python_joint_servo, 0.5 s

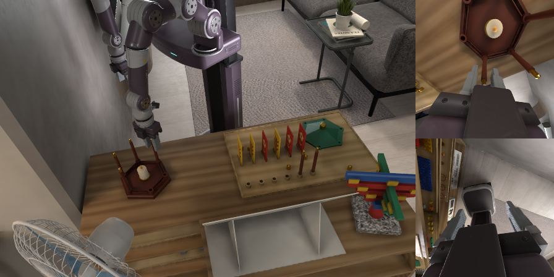R joints -14 27 29 122 0 1 13, 329 -117 170, 0 -1 -100, 0 -100 1, 94. L joints 13 45 24 94 -1 18 8, 448 287 127, -1 0 -100, 34 -94 0, 32. Torso joints 781. Base. Camera 769 1152 996, -40 -60 -70, -77 63 -10
right.servo_j([-0.240, 0.471, 0.514, 2.132, 0.006, 0.012, 0.234])
right.gripper.move(0.094)
left.servo_j([0.231, 0.781, 0.410, 1.638, -0.014, 0.306, 0.134])
left.gripper.move(0.032)
torso.move(0.781)
base.move(0.000, 0.000, 0.000)

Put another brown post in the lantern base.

right.servo_j([-0.241, 0.470, 0.514, 2.133, 0.007, 0.012, 0.233])
left.servo_j([0.249, 0.606, 0.377, 1.740, -0.010, 0.412, 0.111])
